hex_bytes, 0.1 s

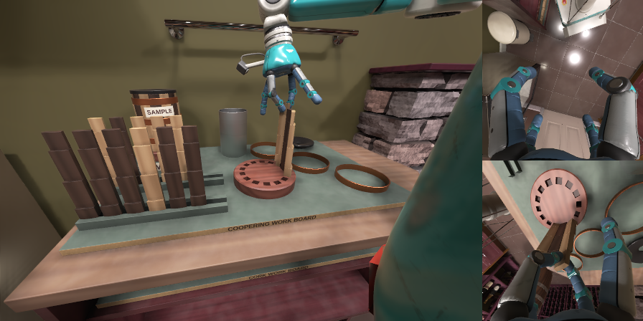R 106 55 412, 17 97 -19, 80 -2 60, 2, tips 0 -8 121, 76 0 122, 0 7 122, -83 0 119. L -420 -26 -187, 0 100 1, 96 0 -28, 102, tips 0 58 123, 58 0 123, 0 -58 123, -58 0 123. Base. Head -46 26. Camera 256, 0 43 90, 100 0 0

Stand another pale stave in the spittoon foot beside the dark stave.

8017FE807800800800FFF800800800800800800800800800800800800800800800800800800305800800800800800800800800800800800800800800800800800
